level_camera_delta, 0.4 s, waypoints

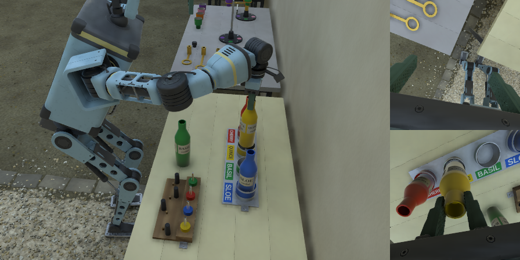R 208 696 1021, 0 100 -1, -29 -1 -96, 28. L -18 566 1651, 0 100 0, 6 0 -100, 110. Base. Camera 945, 0 63 78, 100 -1 0

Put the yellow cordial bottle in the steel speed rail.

R500543501500500500494 L500500500 B500500500
